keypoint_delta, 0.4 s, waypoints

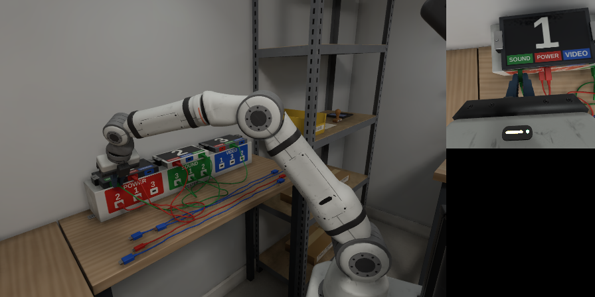R -353 349 765, -34 86 39, 75 0 66, 9. Camera 481, -1 31 95, 100 5 0

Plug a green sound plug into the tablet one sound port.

R500501500485498490511498513
